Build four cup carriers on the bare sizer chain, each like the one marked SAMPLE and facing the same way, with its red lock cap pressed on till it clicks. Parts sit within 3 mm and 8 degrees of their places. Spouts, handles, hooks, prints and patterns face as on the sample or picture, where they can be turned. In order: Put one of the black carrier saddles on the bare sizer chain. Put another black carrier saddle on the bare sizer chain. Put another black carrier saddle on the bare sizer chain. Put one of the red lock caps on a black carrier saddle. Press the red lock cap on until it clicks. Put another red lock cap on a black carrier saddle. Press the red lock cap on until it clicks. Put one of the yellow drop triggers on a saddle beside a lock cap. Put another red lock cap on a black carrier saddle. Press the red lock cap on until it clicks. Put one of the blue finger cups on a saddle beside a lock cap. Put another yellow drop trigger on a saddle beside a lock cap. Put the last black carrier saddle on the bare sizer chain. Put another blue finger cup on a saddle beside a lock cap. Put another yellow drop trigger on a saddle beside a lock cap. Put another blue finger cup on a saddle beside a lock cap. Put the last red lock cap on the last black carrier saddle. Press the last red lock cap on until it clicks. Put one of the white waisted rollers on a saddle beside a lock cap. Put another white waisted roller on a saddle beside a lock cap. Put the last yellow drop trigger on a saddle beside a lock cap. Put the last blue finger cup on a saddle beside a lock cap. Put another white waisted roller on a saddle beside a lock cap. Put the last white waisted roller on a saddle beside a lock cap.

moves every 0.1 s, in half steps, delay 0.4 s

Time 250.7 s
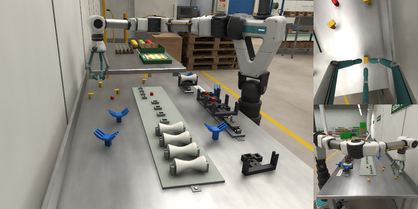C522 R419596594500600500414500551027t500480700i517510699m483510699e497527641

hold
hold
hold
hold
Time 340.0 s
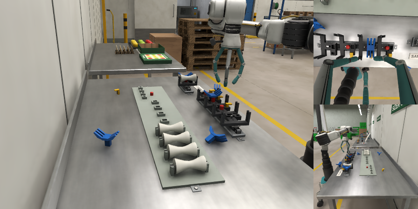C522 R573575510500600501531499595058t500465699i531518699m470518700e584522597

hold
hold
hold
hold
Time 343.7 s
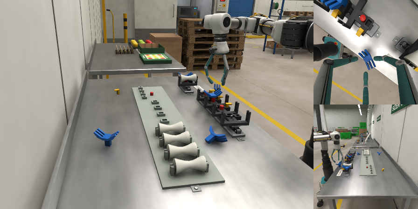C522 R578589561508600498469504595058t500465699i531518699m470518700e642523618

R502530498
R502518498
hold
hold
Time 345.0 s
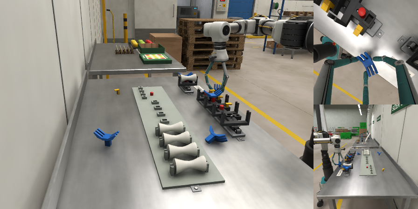C522 R578598560508600498469504595048t500470699i527515699m474515700e642524618

Ri488493496
R502494498t500507498i487492497m510497498
R501478496i488493497m509498498
R500456490500502500500
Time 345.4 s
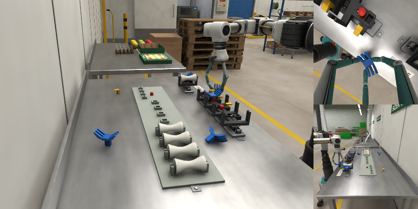C522 R578598560508600498469504595040t500474699i525514699m478512699e642524618

R495428469500508500500m509499498e468498498
R492406444500518500500t500505499e438498495
R486394420502530500500e410498494
R482394404502540502500e391478485
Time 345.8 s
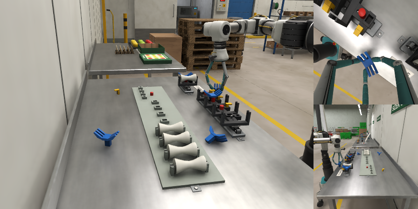C522 R578597560508600498469504595038t500476698i525514699m479511699e642524618

R481408387502552502500m509500498e373468474
R479428375502564502500
R477454362502574502500
R477474356502582502500t500505499m508495498
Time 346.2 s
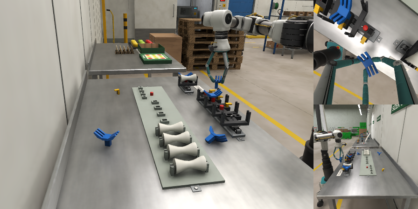C522 R577583552507600498479503598038t500476698i525514700m480511699e634523617

R475486352502588502500
R475492352500590502500
R475498352499586504500m508499498
R477506354499578504500
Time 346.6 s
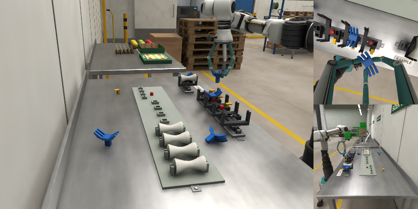C522 R573573533505600498512502599038t500476698i525514700m480512699e612519613

R479530364499566504500e385520393
R483552379498552502500m508501498
R489562413498536502500
R495558448
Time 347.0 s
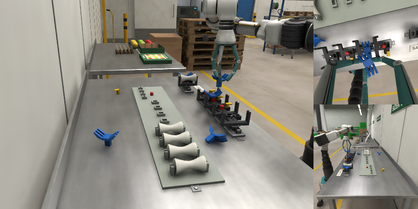C522 R568572510502600497555501583036t500477698i525514700m480509699e585522598

R500540476
R502522490
hold
Ri488492496m509501498
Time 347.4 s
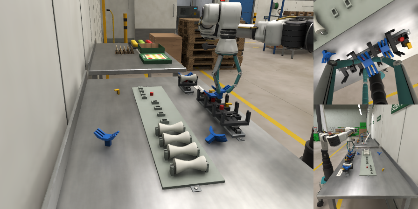C522 R565580492500600496576502565036t500477698i525514700m481509698e568525582

hold
hold
Ri486493497m507497498
hold
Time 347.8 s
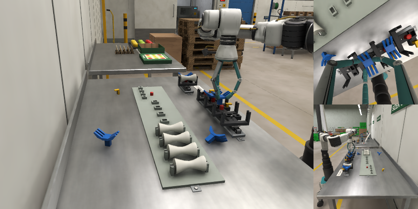C522 R564584490500600496577503564036t500477698i525514700m481509698e567527580

R504496501
hold
hold
hold
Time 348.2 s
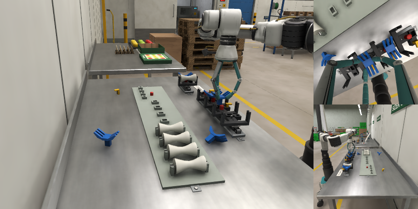C522 R564584490500600496577503564036t500477698i525514700m481509698e567527580

R504500501500494500500
R506504501502488500500i488492496m508499498
R506506501502488500500
R504508501
R504508499
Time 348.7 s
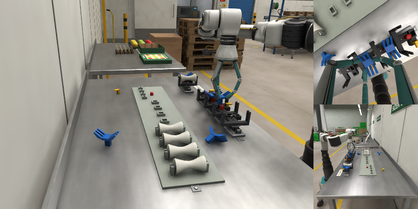C522 R564584491500600496577503564036t500477698i525514700m481509698e567527580

R504510499
R504514499
R504518499502500500500i488492497m509500498
R504518499504500503500
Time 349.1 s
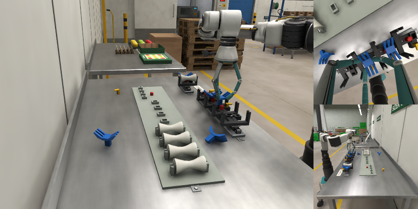C522 R565585491500600496574502568036t500477698i525514700m481509698e567527580

R505516497
R503510496504500503500
hold
Ri487493496m507497498
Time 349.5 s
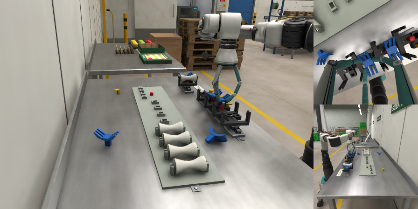C522 R565588491500600497573502568036t500477698i525514700m481509698e567528580

hold
hold
Rt500502500i494496499m504500499
R504498501500498500500t500501500i501500500m501501500
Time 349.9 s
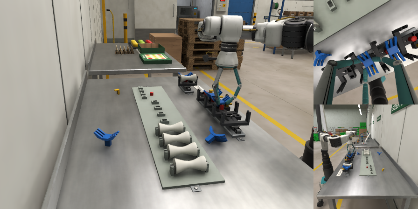C522 R565590491499600499573502568036t500477698i526514700m481509698e566529579

Rt500499500i501500500m500501500
R504494499500500500500t500498500i501501500m499502500
R502476498t500497500i501501500m498502500
R501456496500498500500t500497500i502501500m497502500
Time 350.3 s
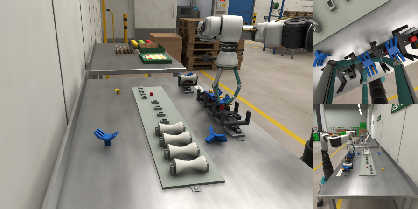C522 R565590491499600499573502568036t500476698i525514700m480508698e566529579

R497442483500482500500t500493500i505503499m492505500
R493440468500462502500t500494501i503502500m493506501
R488452451501438504500t500495501i500501500
R484466442501420504500
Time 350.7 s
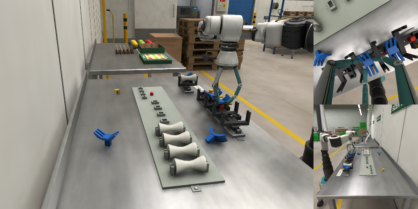C522 R565588491499600499573502568041t500474698i528515700m479510698e566528579

R484480438501406506500m499501500e467498444
R484488440501400506500e472498450
R485490445501398506500
R487492447501398506500
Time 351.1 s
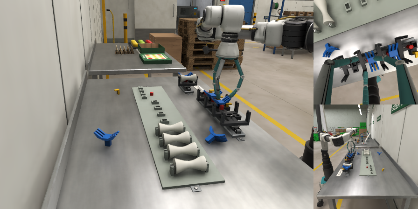C522 R563580486498600498557502582054t500467699i530517700m472516699e563527574

R487494449501398506500
R486496451503398509500
R488496453503396509500
R488498453503396509500
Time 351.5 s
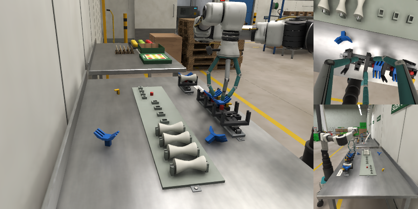C522 R560578477497600498508502600054t500467699i529517700m471517699e557527565

R488498453505396507500e487498467
R488500453505398507500
R488500451505398509500
R486502451505398509500
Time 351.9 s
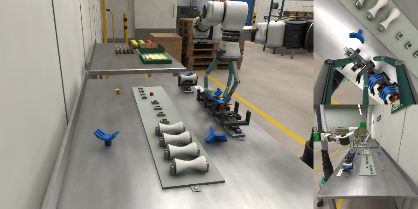C522 R557578469495600497454500589054t500467699i529517700m471517699e554528557

R487502449506396509500
R485504447506396509500
R486506443508396510500
R484510440508398510500
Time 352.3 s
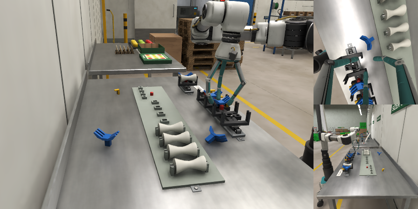C522 R555578462493600496414496552054t500467699i529517700m471517699e551527551

R482528438508406510500
R482546440506416509500
R488560455505440507500
R495558473501464504500
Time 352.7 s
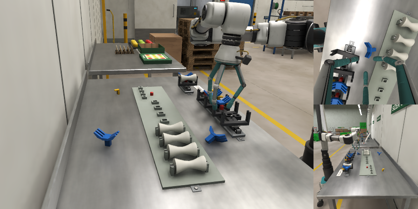C522 R552579454491599495400491498054t500467699i529517700m471517699e549528544

R500542488
hold
hold
hold
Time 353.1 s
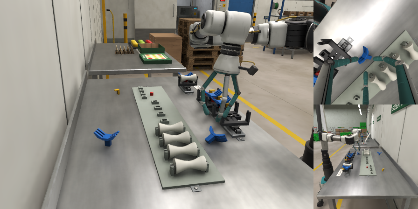C522 R549586445489599495410488457054t500467699i529517700m471517699e548530536

hold
hold
R502510498t500505500i495497500m504498500
R502522498t500511500i490494500m509495500
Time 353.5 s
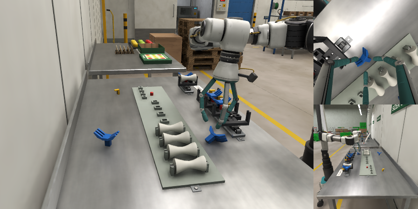C522 R549591444489599494413487453054t500467699i529517700m471517699e548532536

R502532498t500512500i489493500m510494500
R502534498t500502500i497498499m502499500
R502534498t500506498i492495497m507496498
R504534499t500502500i498499500m503498500
R504532501t500504499i496498499m504498499
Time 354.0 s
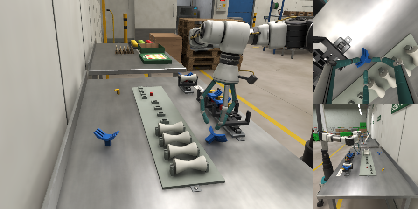C522 R549593444489599494412487453039t500475699i523513700m477513699e548533536

R502530500t500506499i493496498m507496498
R502524500t500499500i500500501m500500501
R502518498t500502500i497498500m503498500
R504514501t500496501i505502502m497502502
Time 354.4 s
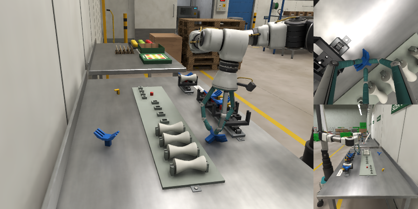C522 R549598444489599494412487453026t500480699i516509699m483510699e549536536

Rt500498501i504502501
Ri504502501m497501501
hold
R502498498
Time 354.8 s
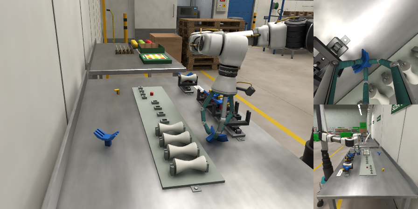C522 R549602444489599494412487453021t500482698i513508698m486509698e549537536

hold
Rt500502500i498499500m502499500
Rt500508500i493496500m507496500
Rt500502499i497499499m502499499
Rt500506498i492496497m508496497
R502496500t500507497i490494496m510494496
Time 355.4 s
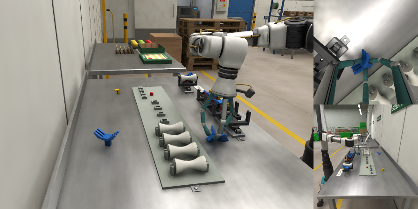C522 R549603444489599494412487453027t500480699i517510699m483510699e549538537

R502488500m510495497
R502480500
R504472499i491496497e498482502
R504468499
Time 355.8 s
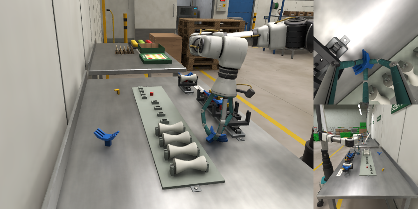C522 R549603444489599494412487453018t500485698i514508699m486508698e549538536

R504466499t500505499
R502468500i491497497
R502478500
hold
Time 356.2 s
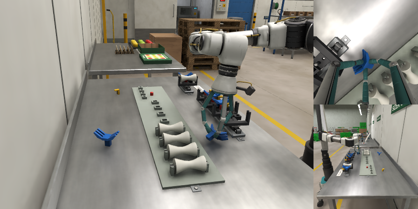C522 R549600444489599494412487453017t500486698i513507699m486507698e549537537

R502492498
hold
hold
hold
